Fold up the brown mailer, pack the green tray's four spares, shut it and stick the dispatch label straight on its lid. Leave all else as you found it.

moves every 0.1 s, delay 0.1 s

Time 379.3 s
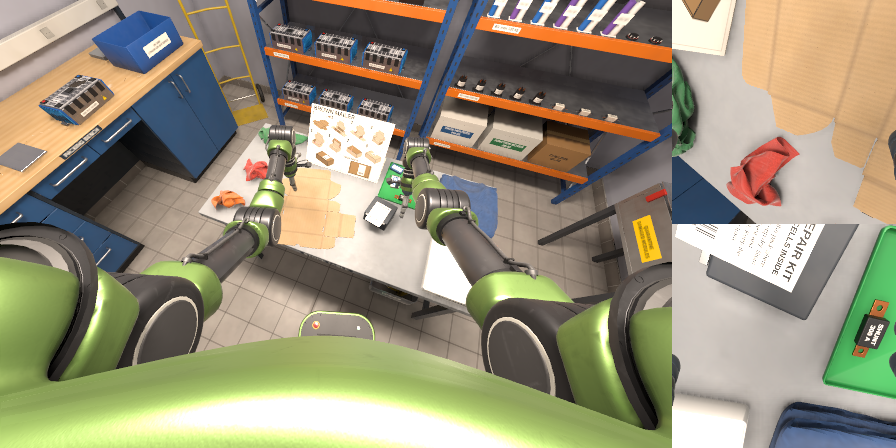C563 R577705378500600500508500600126t500425646i512574647m488574647e570619314 L464695409504588547493548412126t500575645i512426647m488426647e456632311

R500498497 L500499498
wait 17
R499500498502501500500t500501500i500499500m500499500 L500499497501498499500t500499500i500501500m500501500
R497508504508508498500t500509500i500491500m500491500 L502498488502490497500t500491500i500509500m500509500
R494515509516516497500t500512500i500488500m500488500 L504497475504481493500t500488500i500512500m500512500
R490516509522525496500t500511500i500489500m500489500 L507494459506470489500t500489500i500511500m500511500
R486509504524532497500t500510499i500490499m500490499 L510491446507462485500t500489500i500511500m500511500
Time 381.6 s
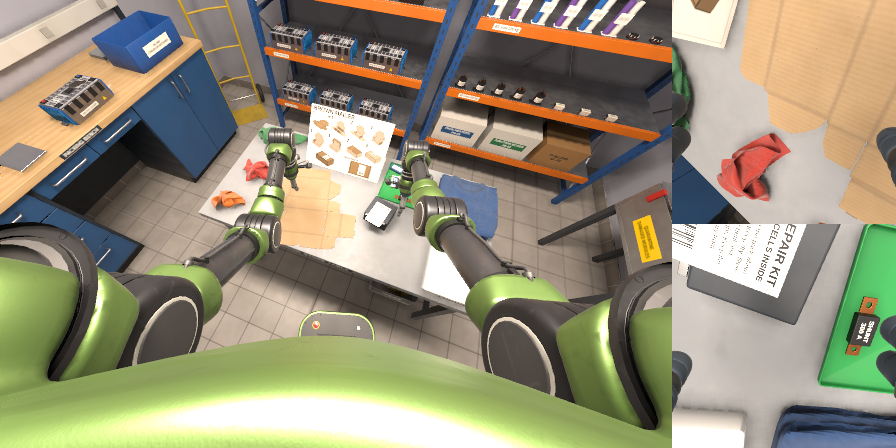C563 R576708380503600508517491598112t500435646i512564647m488564647e569623311 L465695405501587550505550413112t500565646i512436647m488436647e456635307

R483496491523538500500t500511500i500489500m500489500 L511487434507456480500t500497500i500500499m500500499
R480483477520541503500t500511500i500489500m500489500 L511484426506453476500t500491501i500506501m500506501
R478471460516543507500t500512500i500488500m500488500 L511482422504451472500t500498500i500503500m500503500
R477462447513544511500t500511497i500489496m500489496 L511480421501450470500t500497500i500505500m500505500
R477457437511544515500t500511493i500489492m500489492 L510479422497451467500t500498499i500503499m500503499
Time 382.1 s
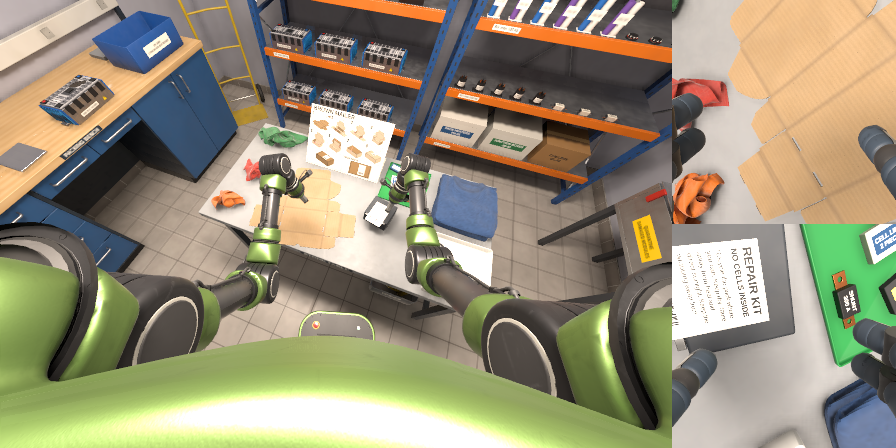C563 R569705376513594531561468572079t500451646i512548647m488548647e566644288 L468690381493583555564546438095t500556646i512444647m488444647e454652279

R477455432509543518500t500512486i500487485m500487485 L510479424494454466500t500492500i500505500m500505500
R478456433509543521500t500512486i500488487m500488487 L509480430491458467500t500479499i500515500m500515500
R479458437509542524500t500511491i500489492m500489492 L508482440490465470500t500501500i500501500m500501500
R481462447510541525500t500511496i500490497m500490497 L506487459492476479500i500497500m500497500
R484466457509537525500t500505497i500497498m500497498 L504492477
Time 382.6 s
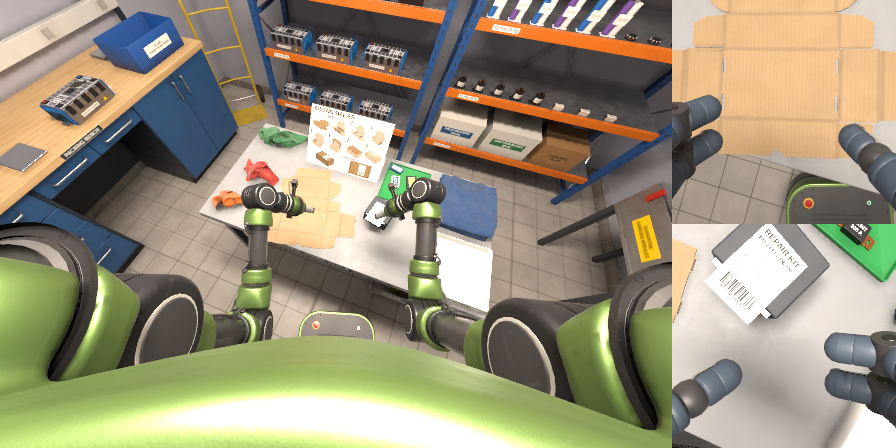C563 R561688353510592537596481522042t500469630i512529631m488529631e564656256 L471683354500590545599507484076t500546646i512453647m488453647e452657252

R489476472507526518500t500503499i500497499m500497499 L502496490498494495500
R494486485504515511500t500505498i500496499m500496499
Rt500512495i500491497m500491497
Rt500502500i500499500m500499500
Rt500506498i500495499m500495499 L500500499
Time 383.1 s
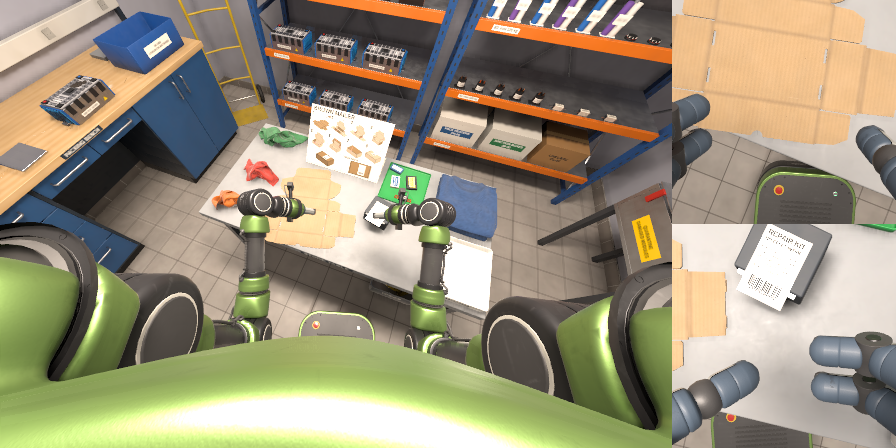C563 R557681344503591542600500493023t500480626i512520629m488520629e562657238 L472681351503591542600500493089t500554646i512448647m488448647e452657247

Rt500495503i500503502m500503502
hold
hold
L500499498
R500500498
hold
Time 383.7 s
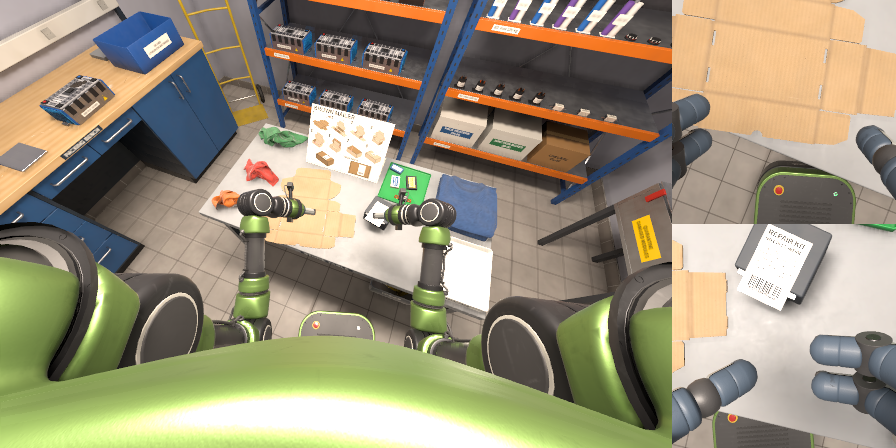C563 R557681344503591542600500493029t500476629i512522630m488522630e562657238 L472681351503591542600500492089t500554646i512448647m488448647e452657246

hold
hold
B500501500
B502506499
B506517498
B511530496
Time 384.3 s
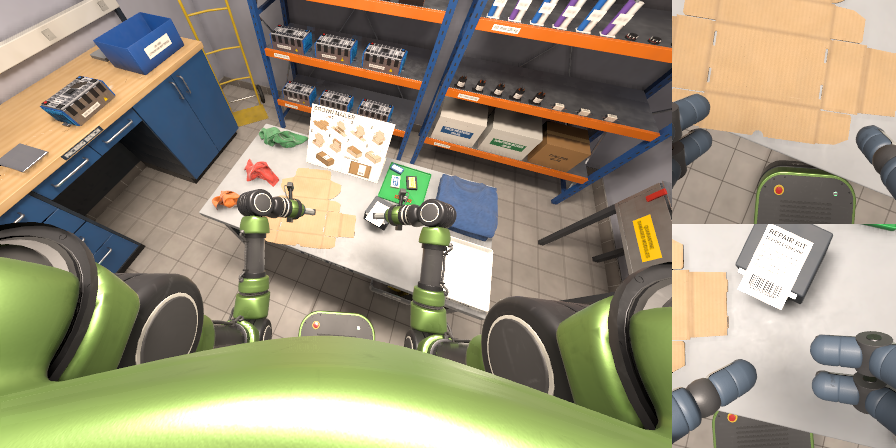C563 R556681344503591542600500493029t500476629i512522630m488522630e561657238 L472681351503591542600501492089t500554646i512448647m488448647e451657246

L494501501 B515542494
B518551493
B520558492
B521561492
B522562491
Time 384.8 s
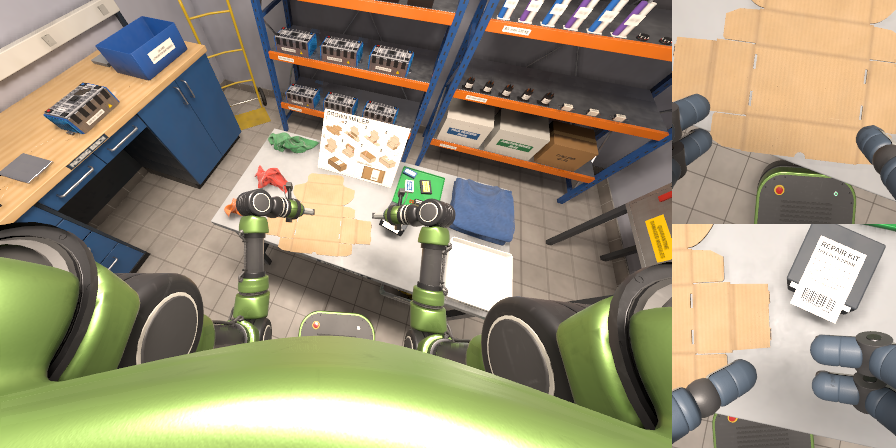C563 R557681344503591542600500493029t500476629i512523630m488523630e565657236 L472681351503591542600500493090t500554646i512448647m488448647e455657245

B521559491
B519555492
B516547494
B514538495
B510527496
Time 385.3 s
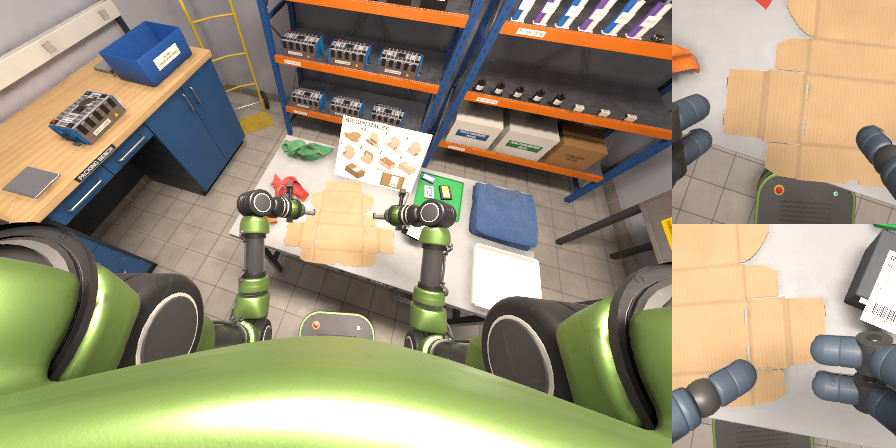C563 R558681343504591542600500493029t500476629i512523630m488523630e565657236 L473681350503591542600500492090t500554646i512448647m488448647e455657244

B505515498
hold
hold
hold
hold
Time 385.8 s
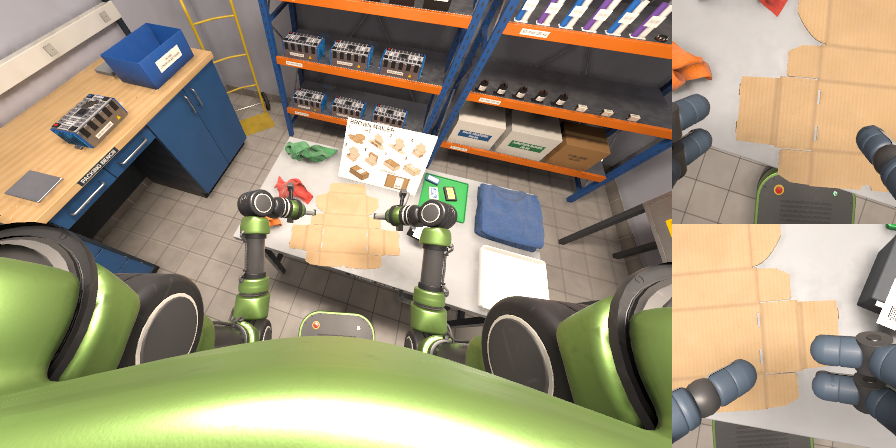C563 R557681343503591542600500492029t500476629i512523630m488523630e561657237 L472681350503591542600500492090t500554646i512448647m488448647e452657246

hold
hold
hold
hold
hold
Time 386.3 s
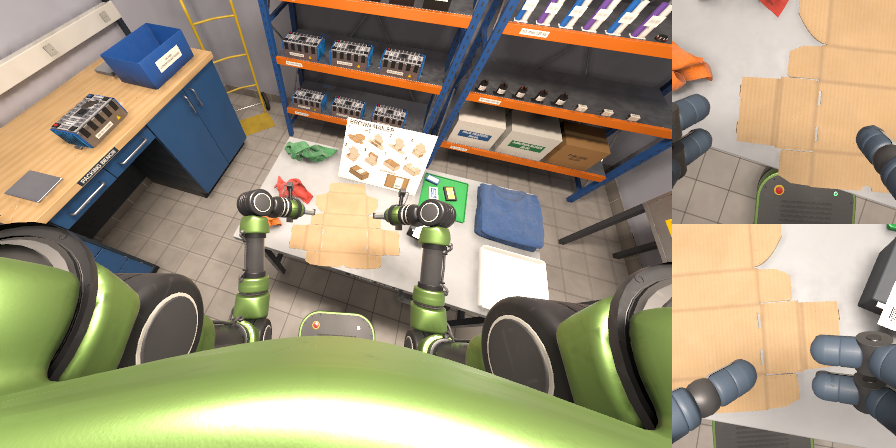C563 R557681344503591542600500493029t500476629i512523630m488523630e562657237 L472681350503591542600500492090t500554646i512448647m488448647e452657246

hold
hold
hold
hold
R499500499 L499500499
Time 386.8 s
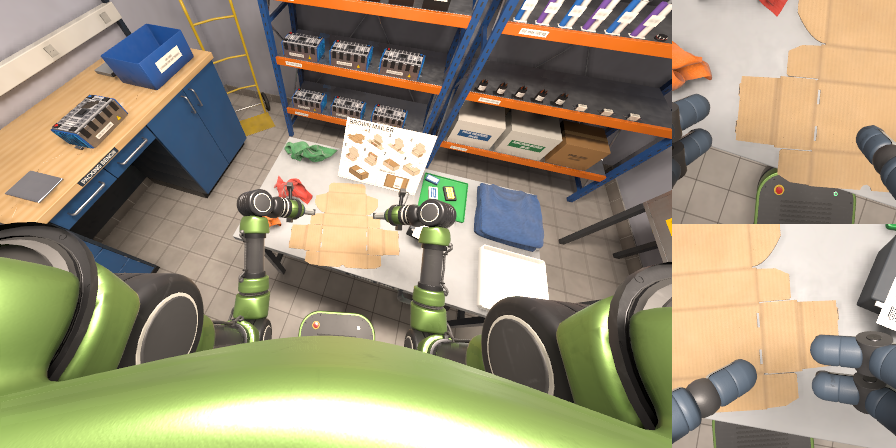C563 R557681344503591542600500493029t500476629i512523630m488523630e561657238 L472681350503591542600500492090t500554646i512448647m488448647e452657246

R500504499e500505500 L500504499e500505500
R500511498e500512500 L500511498e500512500
R500520498e500520500 L500520498e500520500
R500529499e500526499 L500529499e500526499
R500534499e500529499 L500534499e500529499
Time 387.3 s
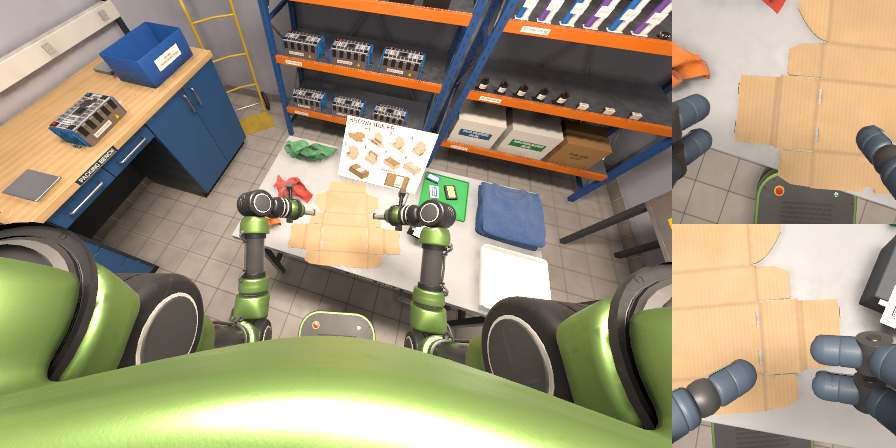C563 R557681344503591542600500493029t500476629i512523630m488523630e561656237 L472682350503591542600500492090t500554646i512448647m488448647e452656246

R500534499e500530499 L500534499e500530499
R500532499e500530500 L500532499e500530500
R500529499e500530500 L500529499e500530500
R500529499e500530501 L500529499e500530501
R500529499e500530501 L500529499e500530501
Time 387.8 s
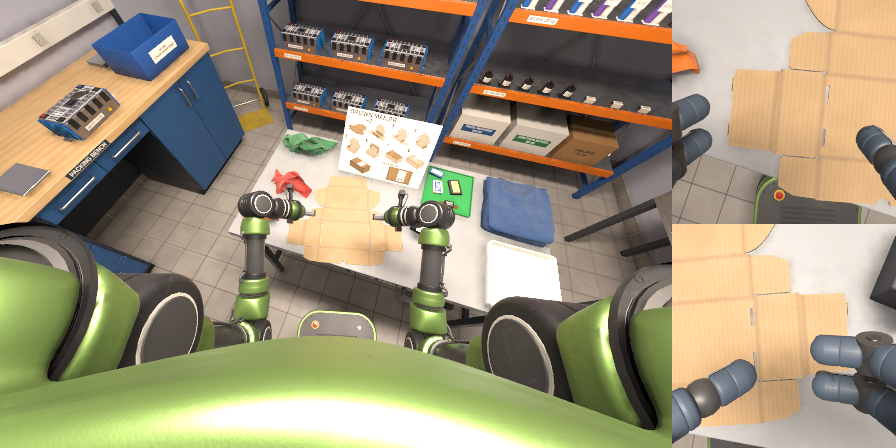C563 R557683344503591542600500493029t500476629i512523630m488523630e561656237 L472683350503591542600500492090t500554646i512448647m488448647e452656245

R500528499e500530501 L500528499e500530501
R500527499e500530501 L500527499e500530501
R500522499e500530503 L500522499e500530503
R500515499e500522503 L500515499e500522503
hold
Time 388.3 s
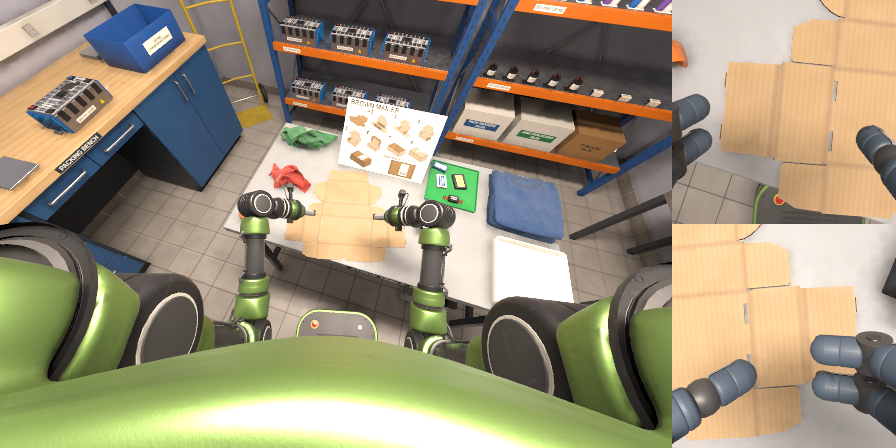C563 R557682344503591542600500493029t500476629i512523630m488523630e561656237 L472682350503591542600500492090t500554646i512448647m488448647e452656246

hold
hold
hold
R501522490493499503500 L520516505499499500500
R502545480485498507500 L542532511497498501500
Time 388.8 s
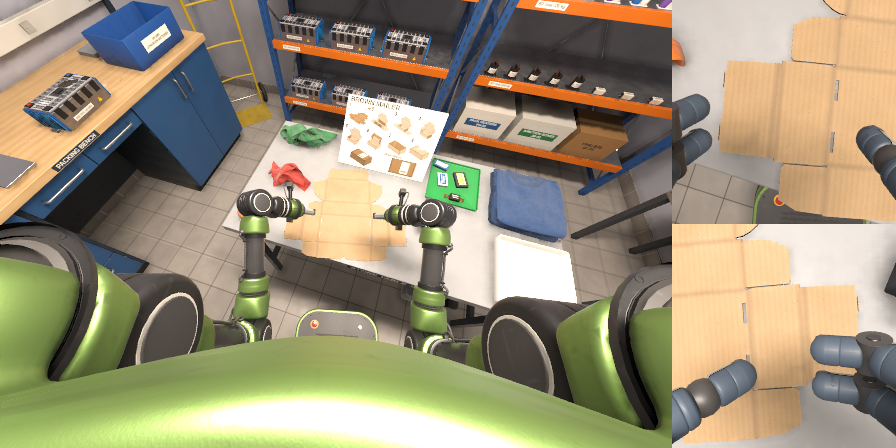C563 R557681344503591542600500493029t500476629i512523630m488523630e561657238 L472681350503591542600500492090t500554646i512448647m488448647e452657246

R503567467477497512500 L566550513496498502500
R502576458473497515500 L581559510496499502500
R500573454473498517500 L585560503498500503500
R498562455475498517500 L580556496
R497542466483499513500 L556550493500501502500
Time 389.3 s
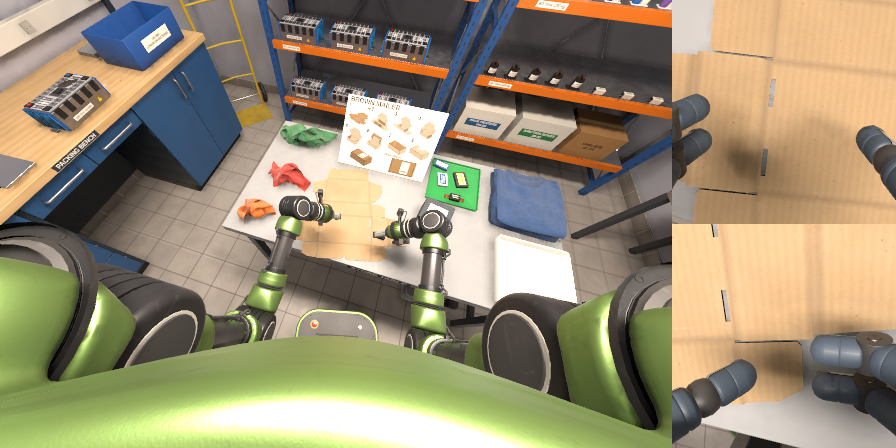C563 R557706330486598514599515494029t500476629i512523630m488523630e561657237 L497700354499593538600503494090t500554646i512447647m488447647e453657252

R498522479 L531544493
R498509490496500503500 L512535496
L503527498
L501516499
hold
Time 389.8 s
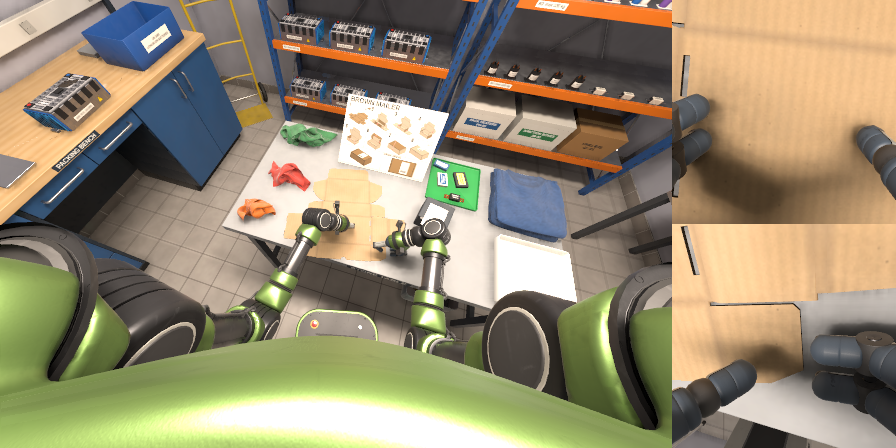C563 R556714323477597502597523492029t500476629i512523630m488523630e561657238 L508715353498593538600504494089t500554646i512447647m488447647e455657255

hold
L499507498
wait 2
R500499500
Lt500502500
R500499501
Lm500501501
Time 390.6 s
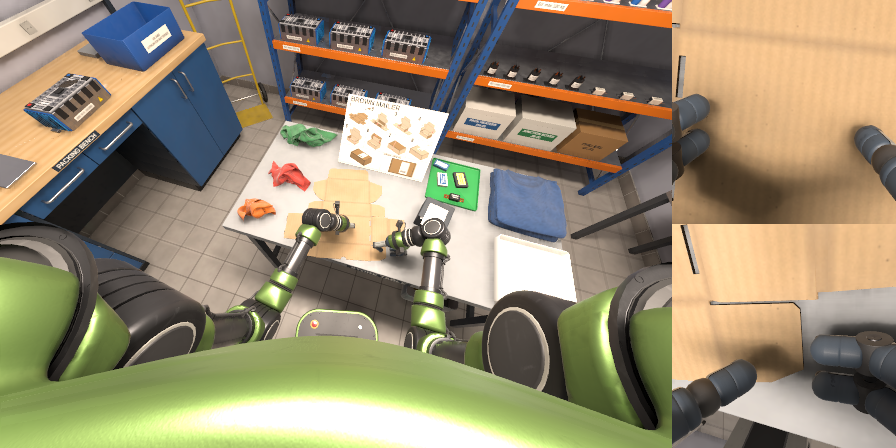C563 R556714324477597502597523492029t500476629i512523630m488523630e561657239 L508715353499592538600504494089t500553646i512447647m488446646e455657255

Lt500503500
Lm500502501
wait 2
R501505501 L499510498
R501510501 L499513498
R499515501
R496516501 Lt500504499
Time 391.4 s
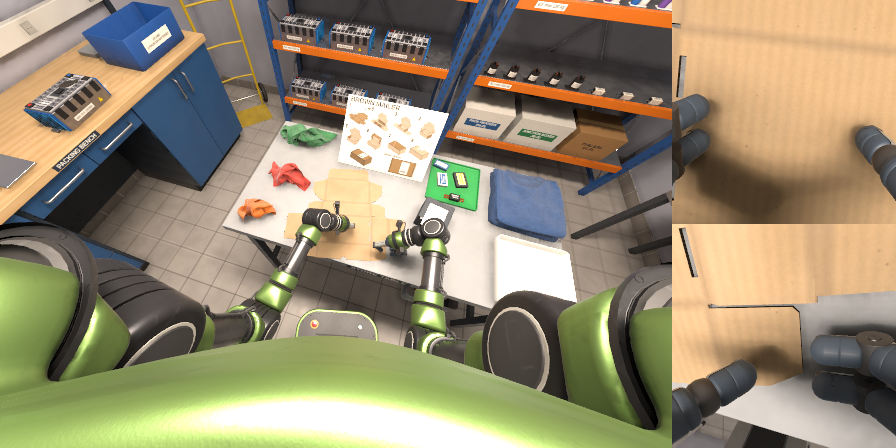C563 R556715324477597502597523492029t500476629i512523630m488523630e561657240 L509715353499592538600504494089t500553646i512447647m488446646e455657256

R493512502
R492507502
R491503501
R492500501 L499513498m500503502
R493496501
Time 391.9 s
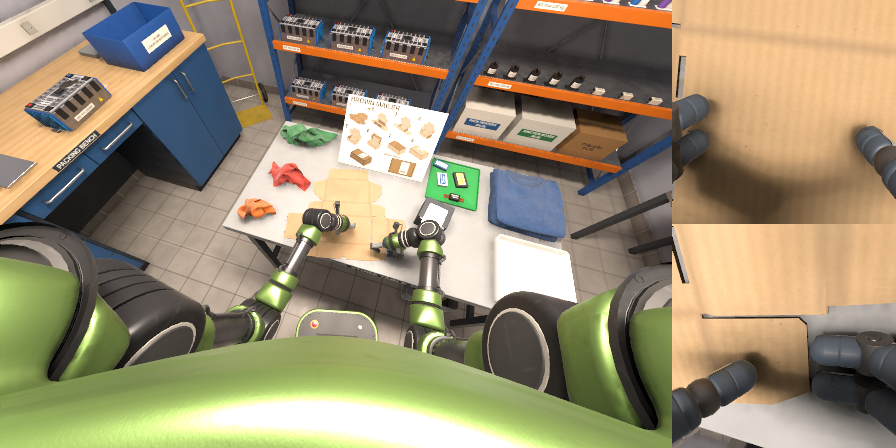C563 R554719325477597502597523492029t500476629i512523630m488522630e562657240 L509715354498592539600504494089t500553645i512447647m488446646e455657256

R495491501500500502500 Lt500505501
R495484501500500503500
R493479501500500504500
R488475501500500505500i500497499m500497499 Lm500504501
R482473502500500505500i500496499m500496499 Lt500507500m500505501
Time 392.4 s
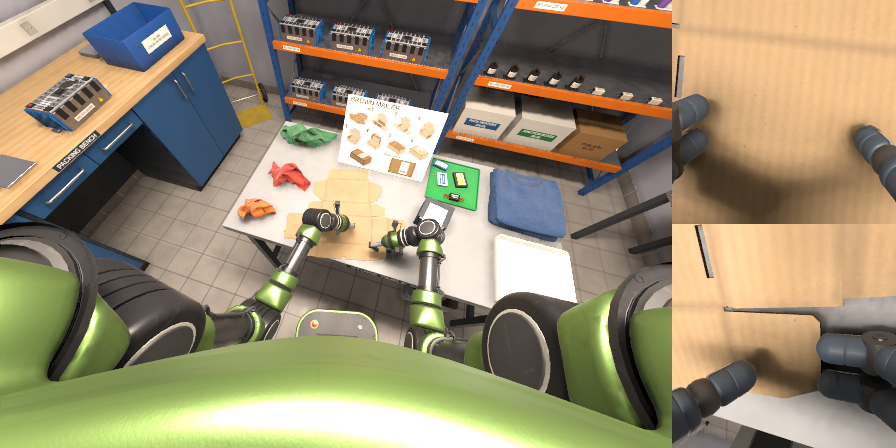C563 R552715325476597502597524492033t500476629i512526631m488526631e561657240 L509715354499592539600504494089t500552646i512447647m488446647e455657256

R475474502500499506500i500495499m500495499
R469477502500499507500i500493499m500493499
R463484503500499507500i500493499m500493499 Lt500508500
R460493503500500507500m500494500 Lm500506502
R461505503i500497501 Lt500508499
